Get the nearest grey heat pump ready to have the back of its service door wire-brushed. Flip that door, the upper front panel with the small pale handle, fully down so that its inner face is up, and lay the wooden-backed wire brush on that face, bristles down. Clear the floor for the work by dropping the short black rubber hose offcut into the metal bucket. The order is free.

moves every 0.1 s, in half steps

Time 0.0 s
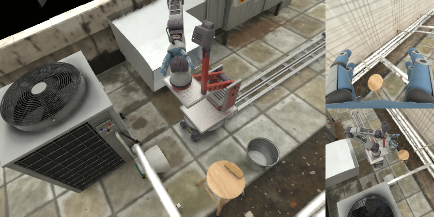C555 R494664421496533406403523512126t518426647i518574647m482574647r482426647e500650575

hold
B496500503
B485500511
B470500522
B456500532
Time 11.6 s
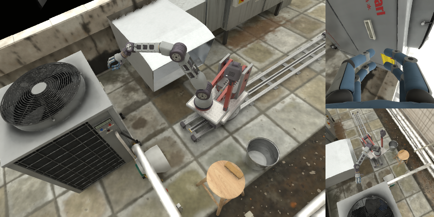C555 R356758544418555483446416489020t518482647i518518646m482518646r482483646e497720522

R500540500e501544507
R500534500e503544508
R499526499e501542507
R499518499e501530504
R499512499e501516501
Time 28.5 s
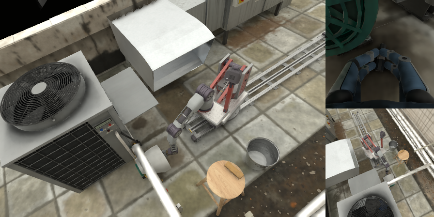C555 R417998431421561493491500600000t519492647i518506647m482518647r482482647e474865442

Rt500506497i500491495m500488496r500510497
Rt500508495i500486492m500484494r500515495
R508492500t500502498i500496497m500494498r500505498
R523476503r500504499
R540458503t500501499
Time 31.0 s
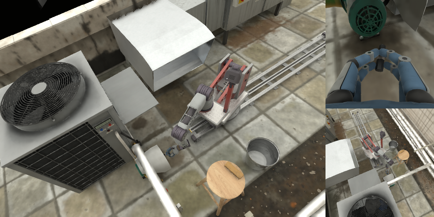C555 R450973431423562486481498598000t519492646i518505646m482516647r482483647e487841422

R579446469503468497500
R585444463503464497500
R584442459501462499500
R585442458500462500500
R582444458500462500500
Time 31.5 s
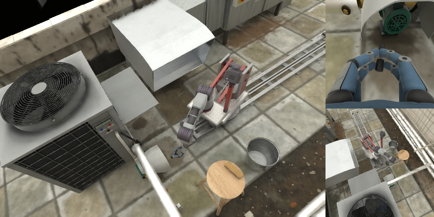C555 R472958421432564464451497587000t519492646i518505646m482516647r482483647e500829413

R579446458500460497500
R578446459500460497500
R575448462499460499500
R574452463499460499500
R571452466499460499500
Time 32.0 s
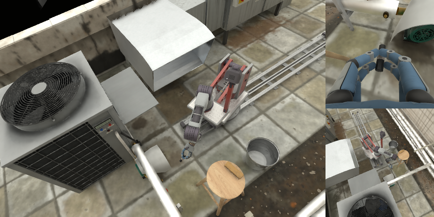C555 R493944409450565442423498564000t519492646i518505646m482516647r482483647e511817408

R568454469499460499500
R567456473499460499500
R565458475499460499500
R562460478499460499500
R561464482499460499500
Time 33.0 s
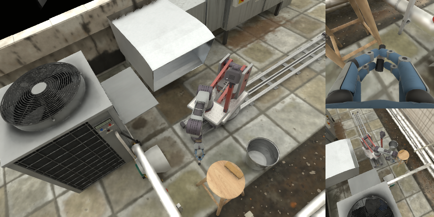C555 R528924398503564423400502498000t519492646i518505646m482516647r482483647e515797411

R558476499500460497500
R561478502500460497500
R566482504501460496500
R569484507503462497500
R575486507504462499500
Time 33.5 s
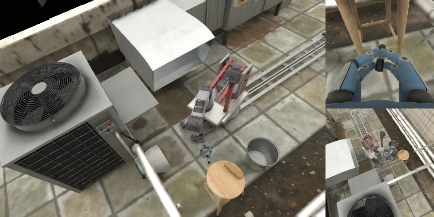C555 R546919399531564430407505464000t519492646i518505646m482516647r482483647e517789412

R582486509504460499500
R590484506503460500500
R596482503503460500500
R605480497501462499500
R608478492501466499500
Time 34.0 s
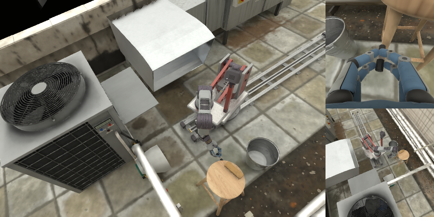C555 R570914401553565446426506434000t519492646i518505646m482516647r482483647e535781412

R609474490500468500500
R610472489499470499500
R610472492499472499500
R610474492500474500500
R610474495500474500500
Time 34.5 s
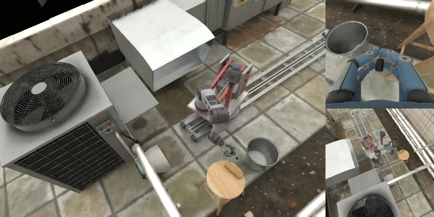C555 R600908399566565462446506416000t519492646i518505646m482516647r482483647e560772417

R612474499500474500500
R612474505500476500500
R610478509499478501500
R610482512499478501500
R612484513499480501500
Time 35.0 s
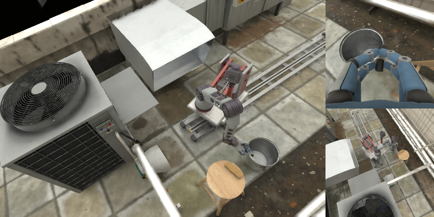C555 R629902400571566477465505406000t519492646i518505646m482516647r482483647e580766426

R612490516499480501500
R612498522499480501500
R609512524497480503500
R606524524496480504500
R596544523496480504500
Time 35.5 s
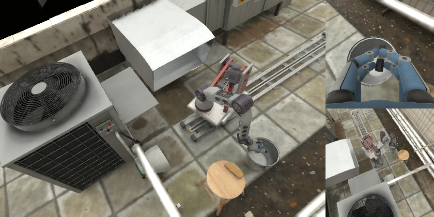C555 R658904406572568489483502402000t519492646i518505646m482516647r482483647e599769434

R585566520496482504500
R565586512497488503500
R547598504499494501500
R530604499
R521602499
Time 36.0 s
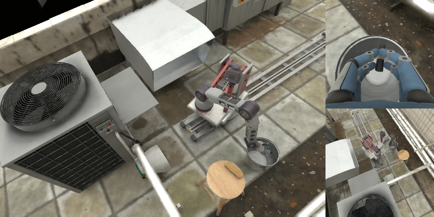C555 R674926408571570495492500400000t519492646i518505646m482516647r482483647e613791432

R516592499
R513576499
R507548499
hold
hold
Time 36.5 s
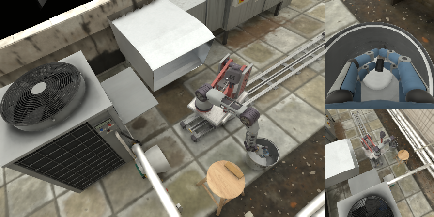C555 R677942408572570495492500400000t519492646i518505646m482516647r482483647e616806430

hold
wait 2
Rt500501499i500497498
Rt500496500i500503500m500499499r500501499
Rt500488501i500514501m500505500r500496500
Rt500484501i500519501m500508500r500492500
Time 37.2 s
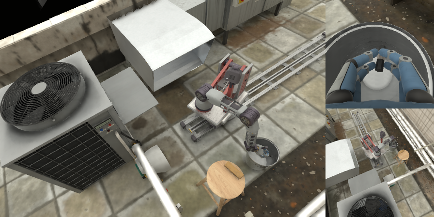C555 R676942408572570494492500400004t519488646i518508646m482517647r482482646e616806430

Rt500487501m500508500r500492500
Rr500495500
hold
Rm500501500
Ri500501500
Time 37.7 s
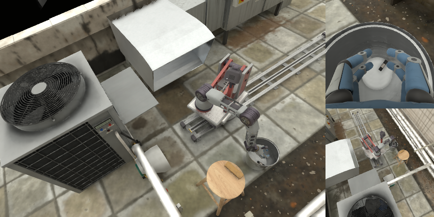C555 R676942408572570494492500400033t519475647i518524647m482525647r482475646e616806430

hold
hold
hold
hold
R494460500t500499500i500501500m500501500r500499500
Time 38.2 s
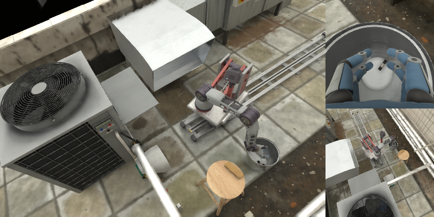C555 R676942408572570494492500400034t519475647i518525647m482525647r482475646e616806430

R486420500t500495500i500505500m500504500r500495500
R473396496500502500500t500492500i500508500m500508500r500492500
R459400493501506499500t500489500i500510500m500510500r500490500
R449402486503510497500t500489500i500511500m500512500r500489500
R441408480504512496500t500490500i500510500m500510500r500490500
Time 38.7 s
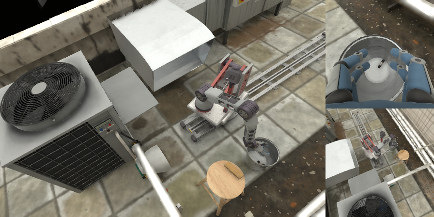C555 R668918407572569492488501401055t519464647i518535647m482535647r482465647e608783432

R435412477503514494500m500507500
R428418476501514496500i500504500r500496500
R424422474501514496500
R421426471503514497500
R418428471501516499500
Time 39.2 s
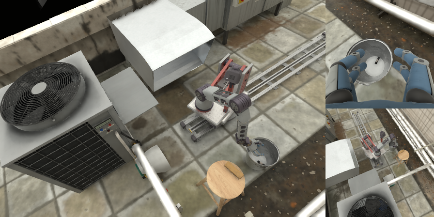C555 R649896400573566484475504403068t519458647i518541647m482541647r482459647e591763433

R417432473500516497500
R414434473500516497500
R411436473499516499500
R410438474499516501500
R410442474499518501500
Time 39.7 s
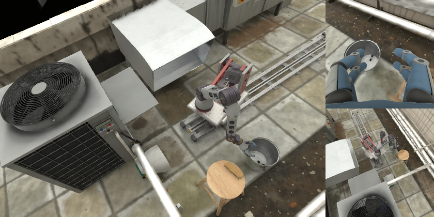C555 R626879393571565473461503408068t519458647i518541647m482541647r482459647e572748439

R410444474499518501500
R407444474499520501500
R407446474499520501500
R405448473499522501500
R404452471497522503500
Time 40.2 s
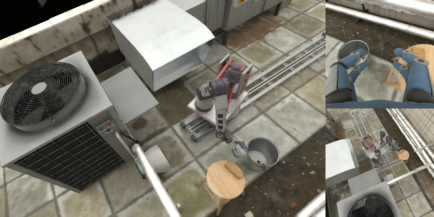C555 R602864386564565460445502416068t519458647i518541647m482541647r482459647e556736449

R403456470497524503500
R403466464499528504500
R410482457499530504500
R438512446500526503500
R472542441503520500500
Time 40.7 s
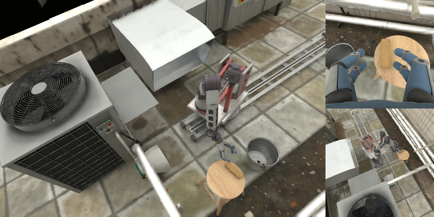C555 R578858375551566445427499431068t519458647i518542647m482541647r482459647e547733454

R503556449503512500500
R521554465
R518534482499500501500
hold
hold
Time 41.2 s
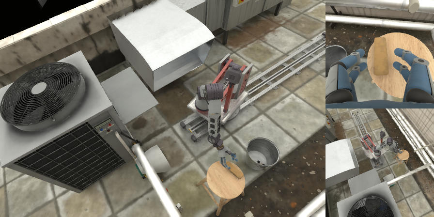C555 R580869366548567443424500435068t519458647i518542647m482541647r482459647e549741443

hold
hold
R504532493
R510562484500498500500
R516570482
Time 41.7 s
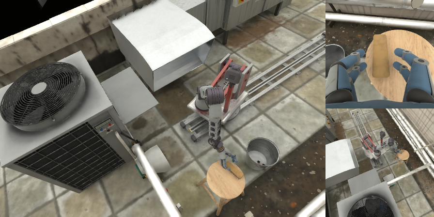C555 R582877364549567444424500434068t519458647i518542647m482541647r482459647e550745437

R517554480
R518540479
R518530479
R516522482
R513520484
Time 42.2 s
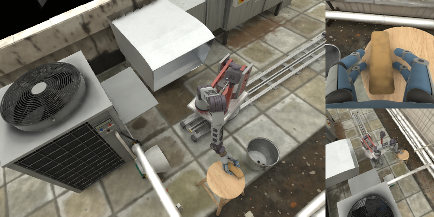C555 R586886359549567444424500434068t519458647i518542647m482541647r482459647e553754428

hold
R503504497
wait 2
Rt500502500i500498500m500498500r500502500
Rt500505500i500495500m500495500r500505500
Rt500508500i500491500m500491500r500509500
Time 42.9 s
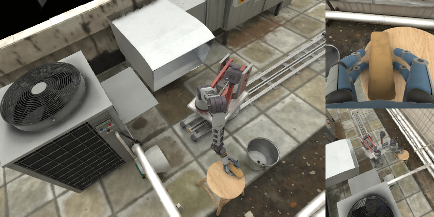C555 R587887359549567444424500434062t519461647i518539647m482539647r482461647e554756427

Rt500510500i500489500m500489500r500511500
Rt500511500i500488500m500488500r500512500
Rt500505500i500496500m500497500r500504500
Rt500507498i500489497m500490497r500510497
Rt500518493i500473490m500476491r500524491
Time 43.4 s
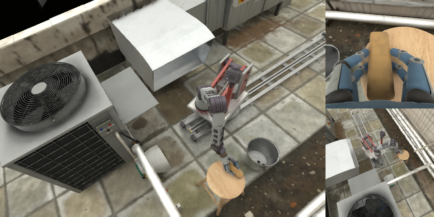C555 R587887359549567443424499434047t519469647i518532647m482529647r482471646e554756427

Rt500528488i500459481m500462482r500537483
Rt500528489i500460482m500464484
R500496500i500461483r500535485
R500478500
R500458500
R501438501
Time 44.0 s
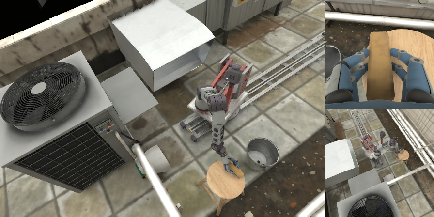C555 R587883359549567443424499434043t519470646i518530646m482527645r482473645e554753430

R499424501
R484416501501508499500
R470418504501516496500
R477448506500514497500
R492480503
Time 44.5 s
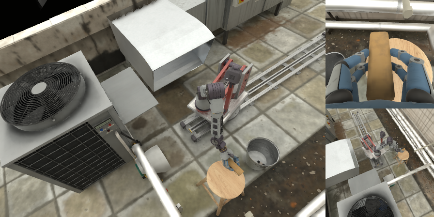C555 R582864359545566440420501440043t519470646i518530646m482527645r482473645e551740444

hold
hold
R467478507501514499500
R432454514500528497500
R409446520499536499500
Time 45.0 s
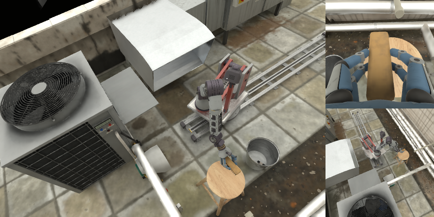C555 R576859360539566436414502449043t519470646i518530646m482527645r482473645e549736449

R404456522499538499500
R398462525499538499500
R395468528499538501500
R395472528499536501500
R395474531499536501500
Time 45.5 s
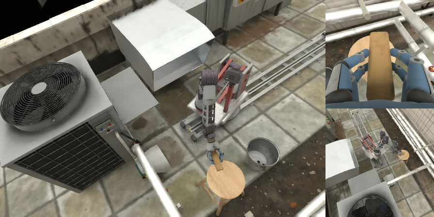C555 R548850367516565426402502480043t519470646i518530646m482527645r482473645e543728463

R394478532499536501500
R397480535500536503500
R397480535500536503500
R397482538500536500500
R397484538500536500500
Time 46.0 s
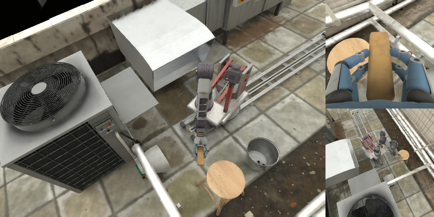C555 R520844376491564424401501513043t519470646i518530646m482527645r482473645e539724474

R397484541501536501500
R399484544501536501500
R399484546501536501500
R399486546500536503500
R401488551500536503500
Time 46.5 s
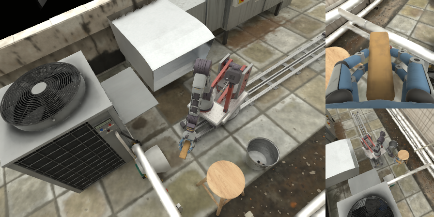C555 R493840388467565431410500543043t519471646i518530646m482527645r482473645e536722482

R402488555501534501500
R405488558500534500500
R408488561500534500500
R409488565501534501500
R409488568501534501500
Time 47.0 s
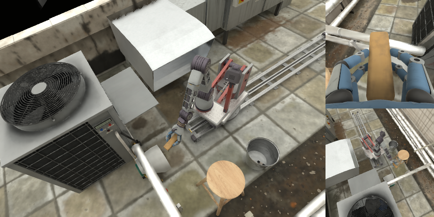C555 R468837405448565445427500568043t519471646i518530646m482527645r482473645e533721487

R411490569501534501500
R414492569501534501500
R416492572504534501500
R418490576504532501500
R419490578503532500500
